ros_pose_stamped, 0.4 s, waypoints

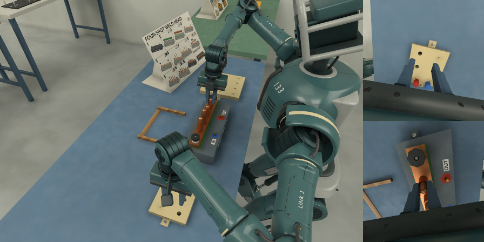R 353 -75 115, 0 0 -100, -100 0 0, 15. L 329 402 121, 0 1 -100, 100 1 0, 35. Base. Camera 184 723 736, 26 -69 -68, -94 -35 -1
right_pose: {position: {x: 0.3533, y: -0.0750, z: 0.1152}, orientation: {x: 0.707, y: -0.707, z: -0.001, w: 0.000}}
right_gripper: {position: 0.0150}
left_pose: {position: {x: 0.3289, y: 0.4017, z: 0.1208}, orientation: {x: -0.705, y: -0.709, z: -0.003, w: 0.005}}
left_gripper: {position: 0.0353}
base: {forward: 0.0000, left: 0.0000, turn_left: 0.000}

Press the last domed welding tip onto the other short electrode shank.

right_pose: {position: {x: 0.3532, y: -0.0749, z: 0.1188}, orientation: {x: 0.707, y: -0.707, z: -0.001, w: 0.001}}
right_gripper: {position: 0.0000}
left_pose: {position: {x: 0.3293, y: 0.4017, z: 0.1211}, orientation: {x: -0.705, y: -0.709, z: -0.003, w: 0.005}}
